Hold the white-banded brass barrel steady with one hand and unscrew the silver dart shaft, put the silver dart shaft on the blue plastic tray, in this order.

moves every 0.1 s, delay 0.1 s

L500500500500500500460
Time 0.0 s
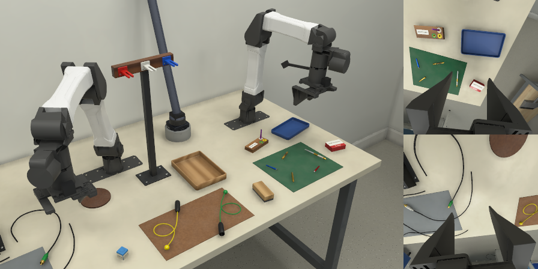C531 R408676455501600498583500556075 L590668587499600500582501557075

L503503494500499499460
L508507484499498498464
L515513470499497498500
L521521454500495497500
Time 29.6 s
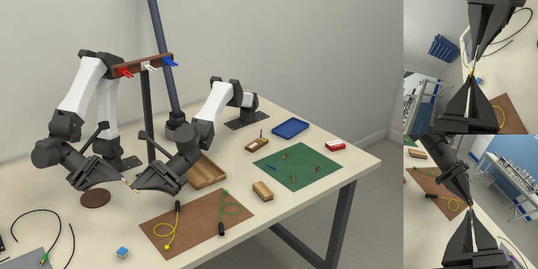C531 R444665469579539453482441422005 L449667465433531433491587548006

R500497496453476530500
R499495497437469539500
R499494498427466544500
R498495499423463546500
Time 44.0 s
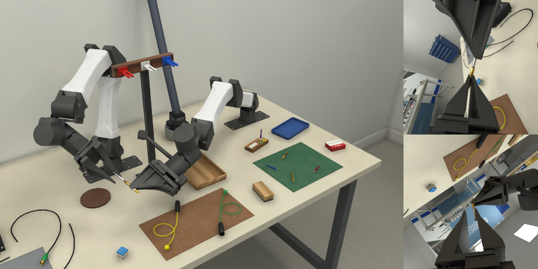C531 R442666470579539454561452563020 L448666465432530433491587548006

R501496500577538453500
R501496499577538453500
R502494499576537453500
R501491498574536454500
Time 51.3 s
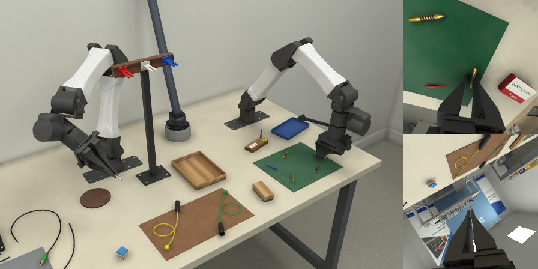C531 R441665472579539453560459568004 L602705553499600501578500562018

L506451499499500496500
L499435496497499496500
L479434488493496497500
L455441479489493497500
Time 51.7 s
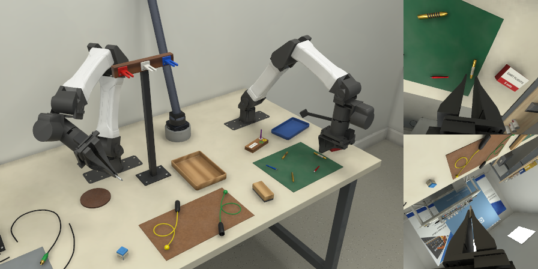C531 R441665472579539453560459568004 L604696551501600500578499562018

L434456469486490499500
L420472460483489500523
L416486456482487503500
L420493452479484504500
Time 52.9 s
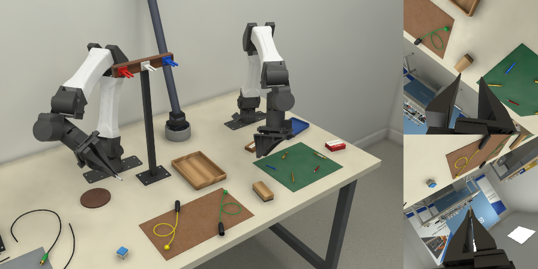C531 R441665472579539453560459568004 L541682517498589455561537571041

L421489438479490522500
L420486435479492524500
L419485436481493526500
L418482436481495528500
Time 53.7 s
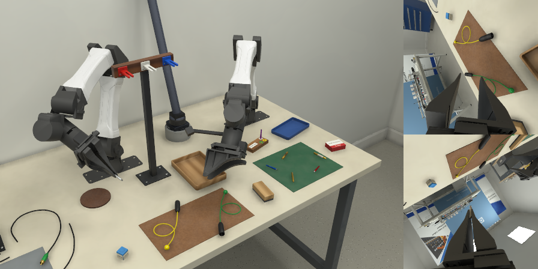C531 R441665472579539453560459568004 L497678487472566430532575558041

L425484453490503530500
L429485458492504529500
L434486463494505527500
L438487467496506526500
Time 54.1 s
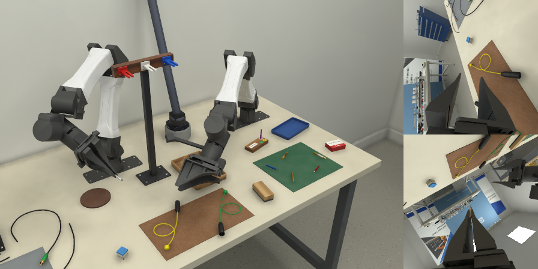C531 R441665472579539453560459568004 L476676474456551426513585550041

L443490473499506523500
L447494480501506520500
L452496488503506517500
L455496495503505513500
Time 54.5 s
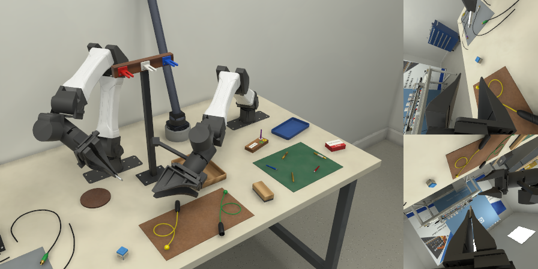C531 R441665472579539453560459568004 L461673465444538427498588547041

L461497501503503509500
L468496505503501506500
L475489508502500504500
L481482508501499503500
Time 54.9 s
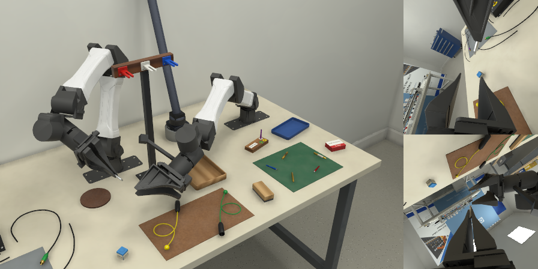C531 R441665472579539453560459568004 L450669465438532428492588546041

L487479507500498502500
L492476505499498502500
L496475503
hold
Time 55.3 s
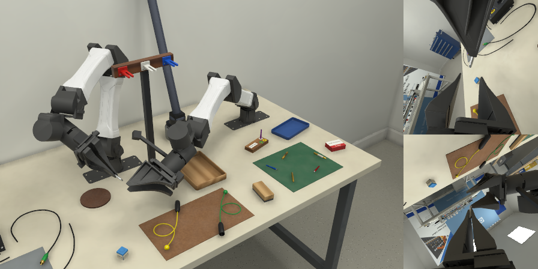C531 R441665472579539453560459568004 L446667467437532429491588547041

hold
R502499494500500501500
R505504493501500503500
R508509493503499504500
R510513493504499504500
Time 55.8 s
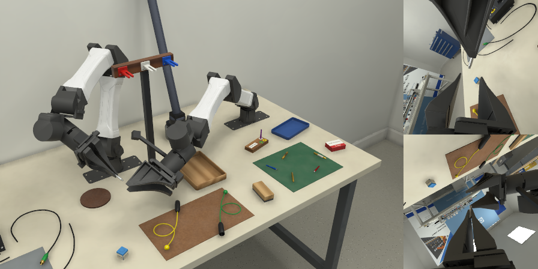C531 R441665472579539453560459568004 L445667467438532429491587547041

R509515493505500504500
R508515494
R507514494
R506513494
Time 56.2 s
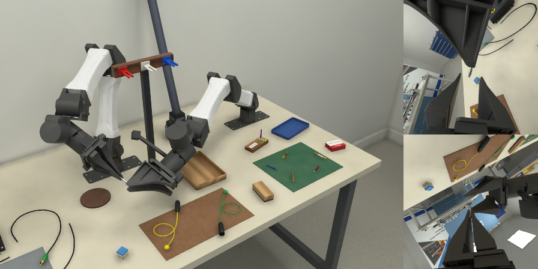C531 R445667471580542457559459569004 L445667467438532429491587548041

R505510493
R504508493
R503507494
R502508495
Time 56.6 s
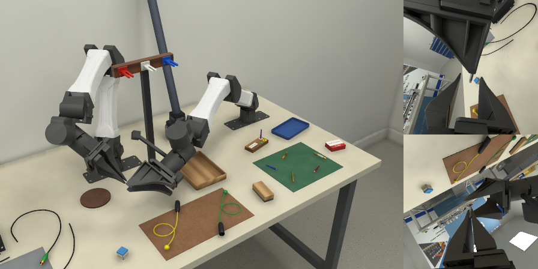C531 R447668470579543457560459569004 L445667467438532429491587547041

hold
hold
hold
R500506499502501501500
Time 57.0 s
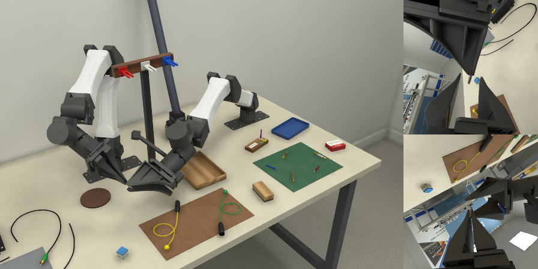C531 R448669469579543457560459569004 L445667467438532429491588547041

hold
hold
L500475502498499502460
hold
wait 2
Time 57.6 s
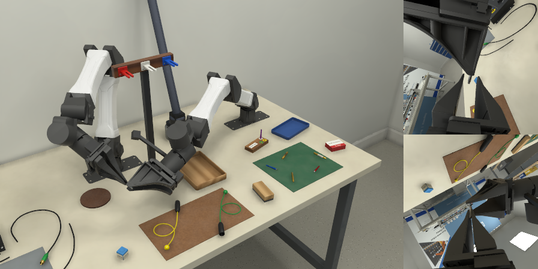C531 R448669469579543456560459568004 L445667467438532429490587548017

L500476502
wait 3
R500505499501501501526 L500477502
hold
L501478501
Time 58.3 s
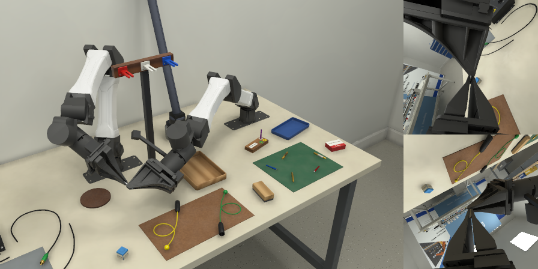C531 R448669469579544457560459568013 L446667467438532428490587548005

L502483500
R500505499 L509501496499500500500
L519518493501501498500
L536514498501500497500
L557506506502498494500
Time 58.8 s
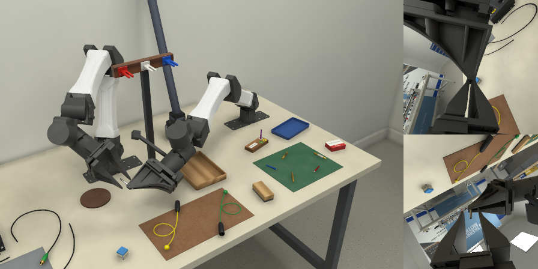C531 R448669469579544456561459568030 L446667466438532428490587548005

L575503524507494488500
L583486542508491484500
L582469556508491481500
L578466565509492480500
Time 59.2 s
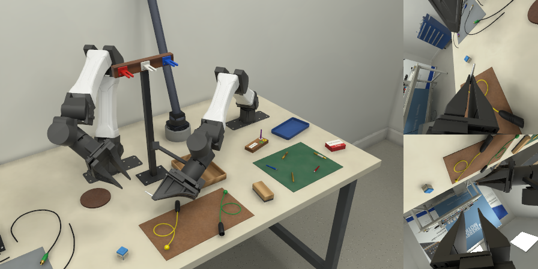C531 R448669469579544456561459568030 L465680471446548431496581558005

L578479568512492479500
L579500573517491477500
L581519577523490477500
L584527580526488478500
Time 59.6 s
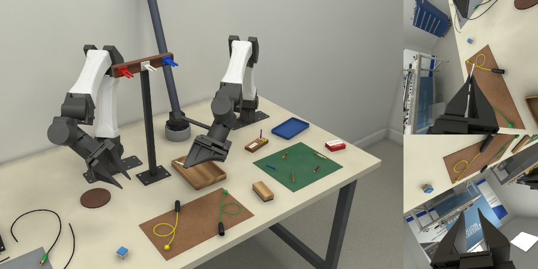C531 R448669469579544456561459568030 L484667486457556429502579561005

L585524582526486480500
L584518585525484482500
L582513585524481485500
L579512586524479488500
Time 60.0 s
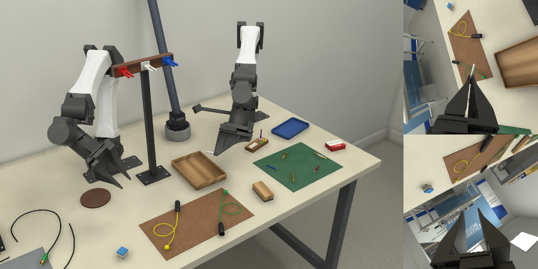C531 R448669469579544456561459568030 L510671509479577439506563578005

L578514587524476490500
L576517589525475492500
L573518592525474494500
L569516593524475496500
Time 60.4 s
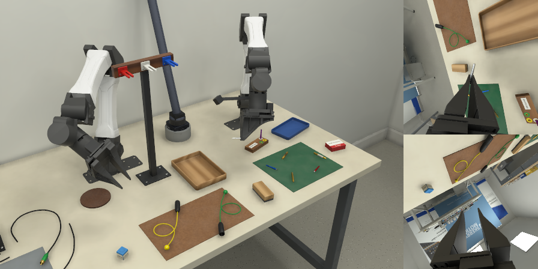C531 R448669469579544456561459568030 L532672530498587451493548587005

L564514593523475500500
L558512592522476504500
L555511591522477507500
L553510591521478509500
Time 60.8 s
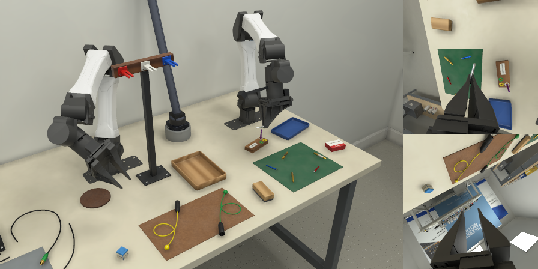C531 R448669469579544456561459568030 L554674553511594469468533589005

L552507587519480512500
L551505582516483513500
L546506575514486513500
L541509567512489512500
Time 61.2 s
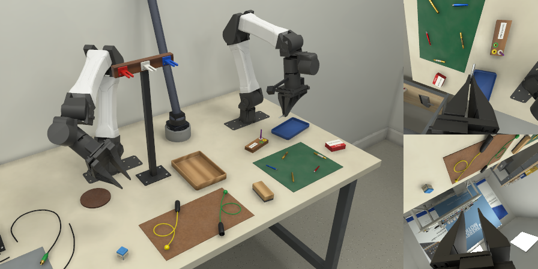C531 R448669469579544456561459568030 L575676578512599489440516579005

L532520555508494509500
L522532545506498507500
L513539534
L506543525
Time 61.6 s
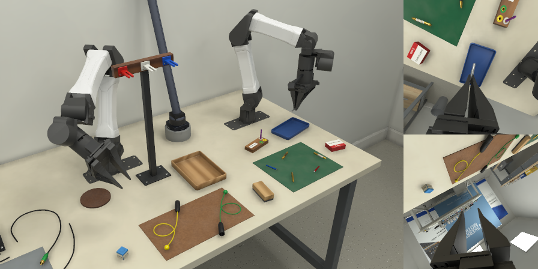C531 R448669469579544456561459568030 L587681596502600500427501569005

L505538517501504500500
L506530511
L508520506
hold
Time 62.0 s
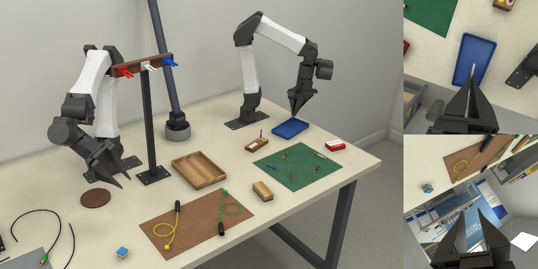C531 R448669469579544456561459568030 L587691603497600502428497569005

L506508502
hold
hold
hold
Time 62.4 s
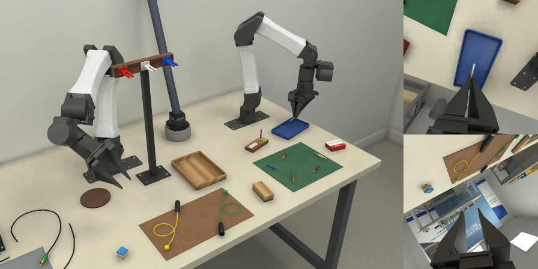C531 R448669469579544456561459568030 L589694603500600501429500571005

L498511502500500501500
L497518502499500502500
L496523502
L497525501498500502500
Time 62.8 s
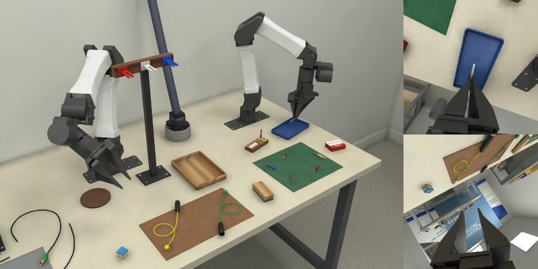C531 R448669469579544456561459568030 L589695603500600501429500570005

L500523499
L502521498
L503519498
L502517498
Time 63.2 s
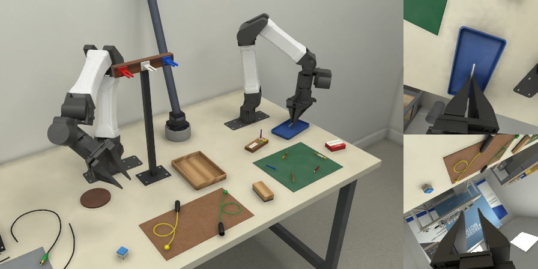C531 R448669469579544456561459568030 L587702604498600501429498570005

L502514498
L501512499
L501509499
hold
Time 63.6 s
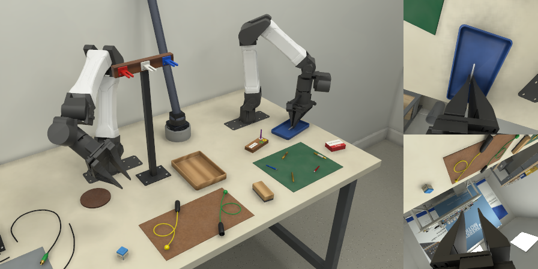C531 R448669469579544456561459568030 L588705604499600500429499570005

hold
L500505499498500500510
L500504499498500500508
L501503499
L501501499
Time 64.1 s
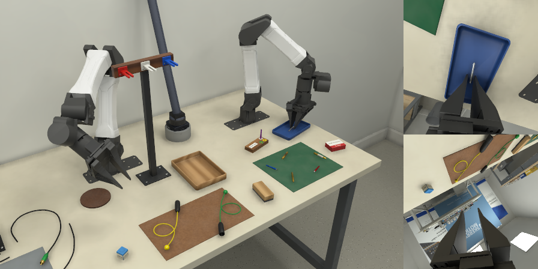C531 R448669469579544456561459568030 L588705604499600499429500570013

L502492498499500499500
L504482498499500498500
L503471498
L503460498
L501452499
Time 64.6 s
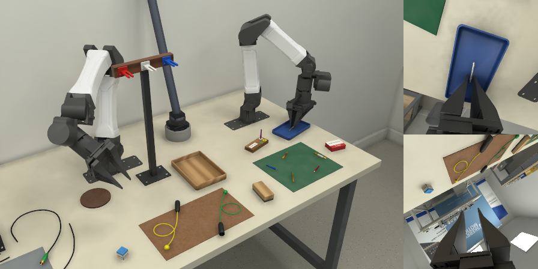C531 R448669469579544456561459568030 L588703603499600499429500570013

L496449500499500501532
L492449501
L489451501
L488458501
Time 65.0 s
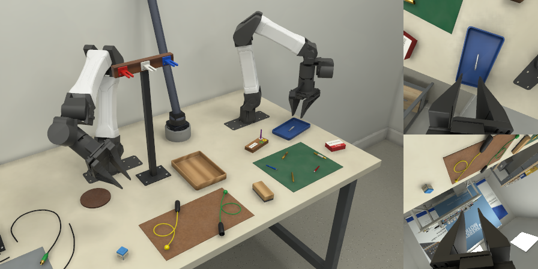C531 R448669469579544456561459568030 L591690603503600498429504570044

L488467502
L489477502
hold
hold
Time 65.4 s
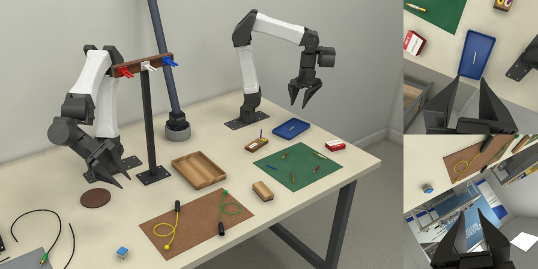C531 R448669469579544456561459568030 L589680603501600499429502570045

L496493500
L498494499499501499500
L500494499
hold
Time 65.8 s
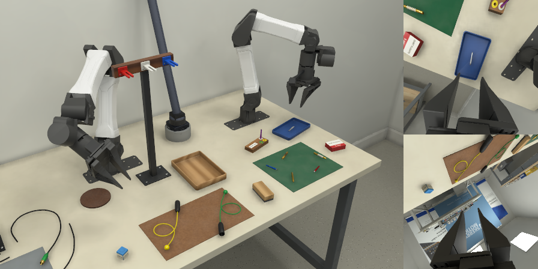C531 R448669469579544456561459568030 L587679603499600499429500570045

hold
hold
hold
hold
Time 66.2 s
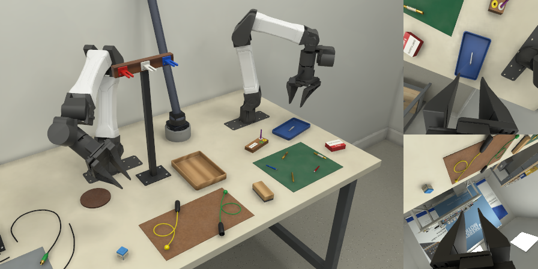C531 R448669469579544456561459568030 L587679603499600499429500570045

hold
hold
hold
hold
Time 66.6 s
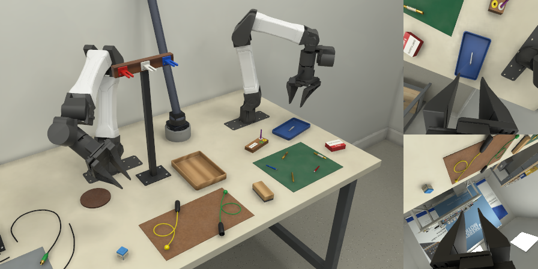C531 R448669469579544456561459568030 L587679603499600499429500570045

done
